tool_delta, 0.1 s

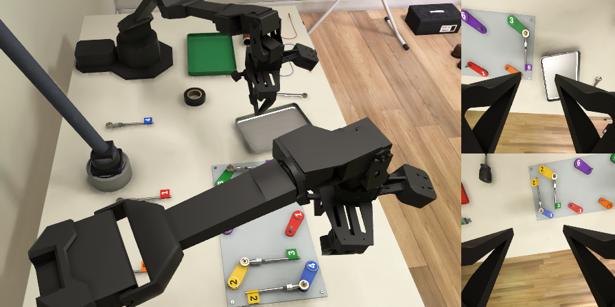R 151 546 323, -4 100 3, -3 -3 100, 66. L 67 617 684, -1 100 1, -14 -1 99, 45. Camera 801, 1 75 66, 100 -1 0

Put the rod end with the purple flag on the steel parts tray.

R500500500 L503490523500503501481
